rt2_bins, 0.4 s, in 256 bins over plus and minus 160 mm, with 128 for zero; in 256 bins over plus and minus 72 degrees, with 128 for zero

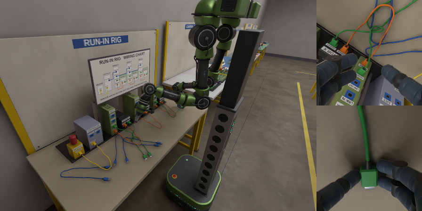R 363 -247 18, 1 -12 -99, 100 6 0, 19, tips 0 -19 145, 12 18 146, -12 17 147. L 345 449 243, 41 -7 -91, -41 87 -26, 31, tips 0 24 145, 12 -23 147, -12 -23 146. Base. Camera -258 1066 843, 50 -71 -50, -80 -60 5

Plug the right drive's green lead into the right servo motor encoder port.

0 128 128 128 128 128 128 252 128 141 122 128 121 125 128 118 124 128 128 128 128 128 128 194 128 128 128 128 128 128 128 128 128 128 128 128
